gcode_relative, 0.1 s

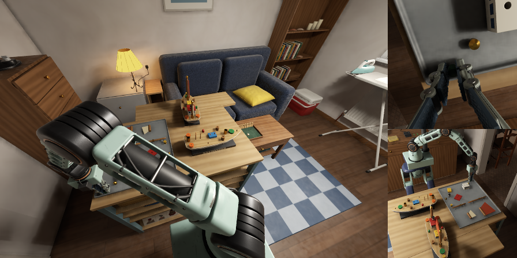R 366 473 850, 2 1 -100, 1 -100 -1, 14. Base. Head -16 45. Camera -2 113 1533, 68 -19 -71, -27 -96 0

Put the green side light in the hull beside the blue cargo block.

G91 G1 X3.8 Y-1.1 Z10.0 A0.0 B0.0 C0.0 S0.0
